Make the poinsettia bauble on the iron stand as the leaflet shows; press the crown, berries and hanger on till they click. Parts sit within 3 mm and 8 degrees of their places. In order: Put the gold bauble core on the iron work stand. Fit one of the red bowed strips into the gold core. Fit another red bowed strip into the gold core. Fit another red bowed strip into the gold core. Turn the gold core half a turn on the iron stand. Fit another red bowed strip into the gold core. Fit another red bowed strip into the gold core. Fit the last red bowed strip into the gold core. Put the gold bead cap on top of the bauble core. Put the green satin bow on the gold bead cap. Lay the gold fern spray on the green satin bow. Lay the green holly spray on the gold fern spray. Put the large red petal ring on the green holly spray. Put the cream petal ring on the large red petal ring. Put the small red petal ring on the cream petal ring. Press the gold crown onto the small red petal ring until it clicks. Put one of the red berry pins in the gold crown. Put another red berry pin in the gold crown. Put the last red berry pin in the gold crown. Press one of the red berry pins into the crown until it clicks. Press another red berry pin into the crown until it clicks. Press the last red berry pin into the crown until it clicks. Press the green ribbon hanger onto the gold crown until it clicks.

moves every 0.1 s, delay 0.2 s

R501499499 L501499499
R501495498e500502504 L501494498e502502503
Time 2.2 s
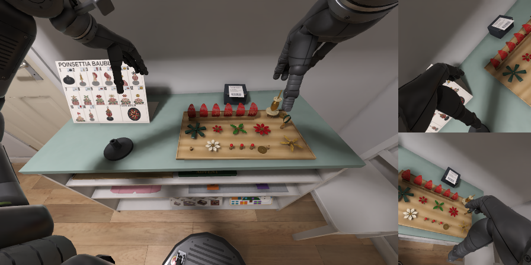C547 R538536313500600500528500596096t515488623i521606624m504606625r487607622l472604602e601507255 L448544348500600500472500404096t515512623i521394624m504394625r487393622l472396602e383540295 E517538

R500487496501500500500e499502508 L500486497501500500500e506502507
R499478496e498498510 L500478496e510499510
R500475497e497493508 L500475497e512495510
R501478499e497490506 L501477499e512493508
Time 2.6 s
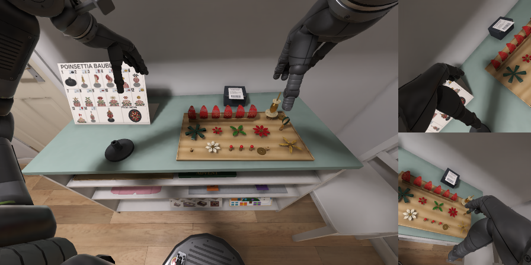C546 R539535314500600501529499596096t515488623i521606624m504606625r487607622l472604602e602510258 L448543349500600500471501404096t515512623i521394624m504394625r487393622l472396602e384543298 E517538

R502485501e498494505 L502484501e512496508
R502493502499500500500e498500506 L502493502e511504508
R502500501e499504505 L501500501499500501500e508508507
hold
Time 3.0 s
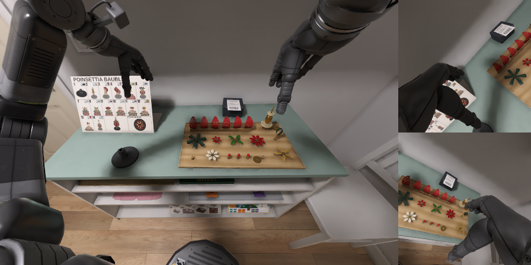C544 R541537320500600501529499596096t515488623i521606624m504606625r487607622l472604602e602517266 L450546355501600501471501404096t515512623i521394624m504394625r487393622l472396602e391551308 E517538

hold
hold
hold
B501502505
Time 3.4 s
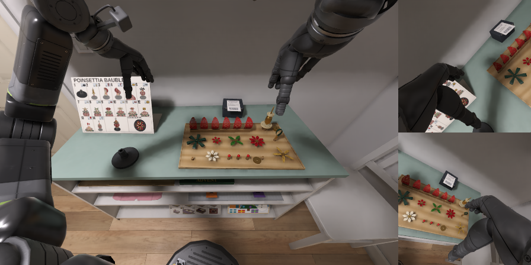C544 R541538320500600500529500596096t515488623i521606624m504606625r487607622l472604602e602519267 L450547355500600500471500404096t515512623i521394624m504394625r487393622l472396602e393554309 E517538

B502507515
B503514528
B505521540
B506527552
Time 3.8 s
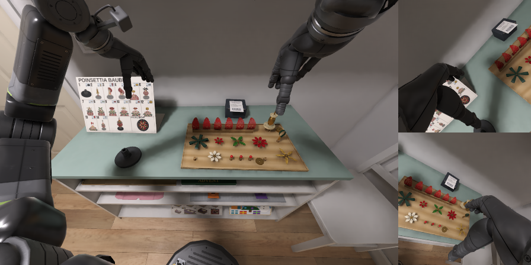C544 R541538320500600500529500596096t515488623i521606624m504606625r487607622l472604602e602519266 L450547355499600500471500404096t515512623i521394624m504394625r487393622l472396602e393554310 E517538

B507531561
B507535569
R499498498 B508538575
B508540578
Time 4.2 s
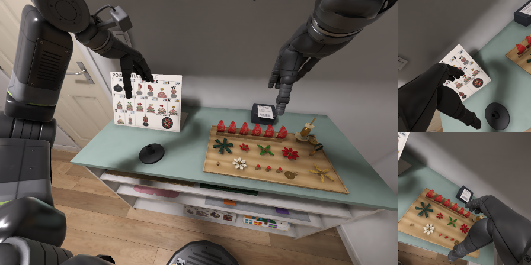C544 R541538320500600500529500596096t515488623i521606624m504606625r487607622l472604602e604519264 L450547355500600500471500404096t515512623i521394624m504394625r487393622l472396602e396554311 E517538

B508541580
B508540578
B508538576
B508535571
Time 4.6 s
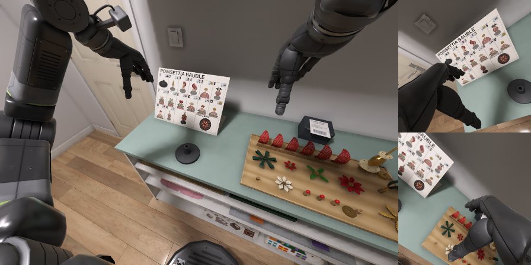C544 R541538320500600500529500596096t515488623i521606624m504606625r487607622l472604602e605518263 L450547355500600500471500404096t515512623i521394624m504394625r487393622l472396602e397553310 E517538

B507531563
B506527553
B505522543
L502498498 B504516531
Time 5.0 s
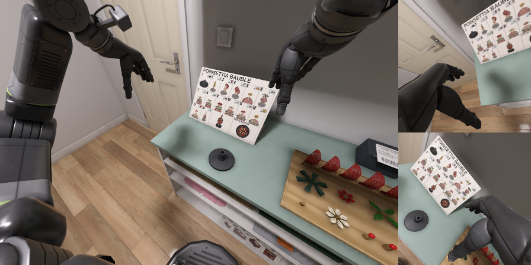C544 R541538319500600500529500596096t515488623i521606624m504606625r487607622l472604602e605518264 L450547355500600500471500404096t515512623i521394624m504394625r487393622l472396602e397553310 E517538

B502509518
hold
hold
hold
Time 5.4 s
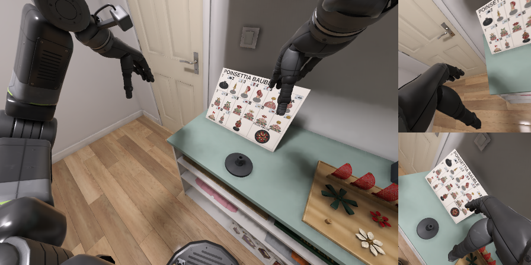C544 R541538320500600500529500596096t515488623i521606624m504606625r487607622l472604602e604519266 L451547355500600500471500404096t515512623i521394624m504394625r487393622l472396602e395553309 E517538

hold
hold
hold
hold
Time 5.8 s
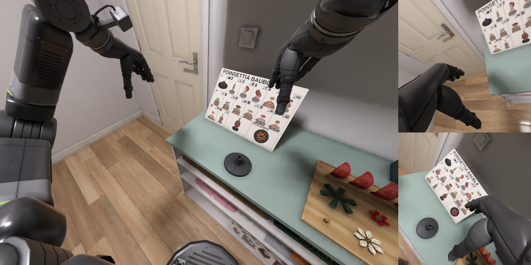C544 R541538320500600500529500596096t515488623i521606624m504606625r487607622l472604602e602519267 L450547355500600500471500404096t515512623i521394624m504394625r487393622l472396602e393553310 E517538

hold
hold
E488502
R500499499 E462507
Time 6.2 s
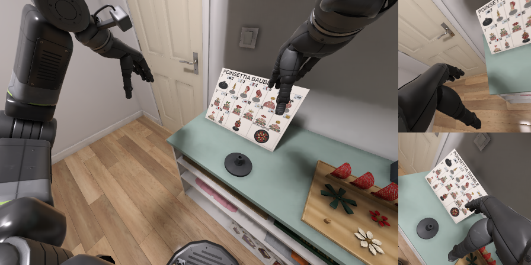C544 R541538320500600500529500596096t515488623i521606624m504606625r487607622l472604602e602519267 L450547355500600500471500404096t515512623i521394624m504394625r487393622l472396602e393553309 E517538

L500499499 E428513
E395519
E371523
E358525
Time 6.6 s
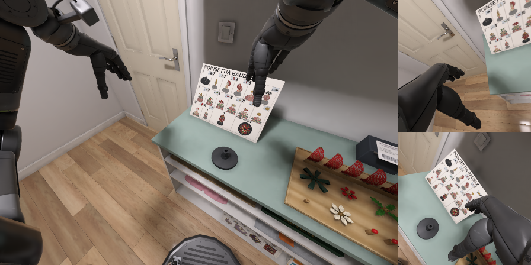C546 R525537326500600500512500599096t515488623i521606624m504606625r487607622l472604602e594518285 L429546345500600500488500401096t515512623i521394624m504394625r487393622l472396602e381553290 E507540

E359525
E375523
E403518
E439511
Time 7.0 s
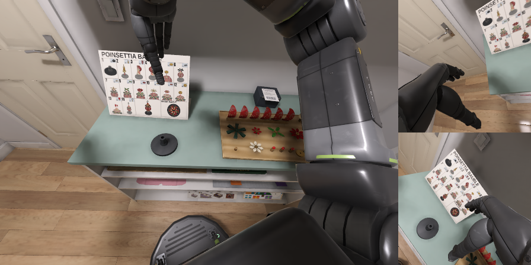C551 R468536326500600500456500590096t515488623i521606624m504606625r487607622l472604602e549516330 L378545290500600500544500410096t515512623i521394624m504394625r487393622l472396602e368551218 E473546

hold
hold
hold
hold
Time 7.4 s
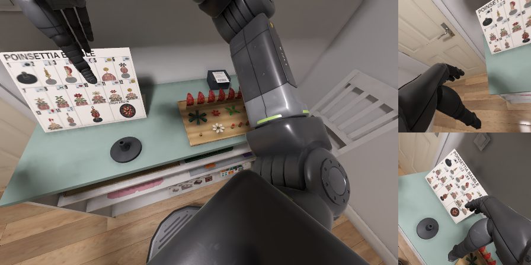C553 R444535316500600500433500574096t515488623i521606624m504606625r487607622l472604602e521516340 L367544257500600500567500426096t515512623i521394624m504394625r487393622l472396602e376551184 E458549

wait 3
R501500499
R501501497498500501500
R499502494495500502500e502501501
R498503491491501503500e504500501
R497504488488501504500e505501502
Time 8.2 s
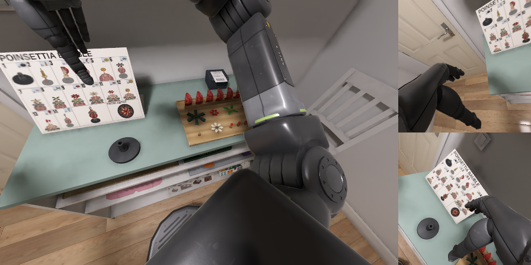C553 R443536315500600499433500574096t515488623i521606624m504606625r487607622l472604602e520516341 L366544256500600500567500426096t515512623i521394624m504394625r487393622l472396602e376551183 E457549

R496505484485502505500e505503503
R496506480481503505500e506503503
R496505476477504506500e508504504
R495502473474505506500e508504504
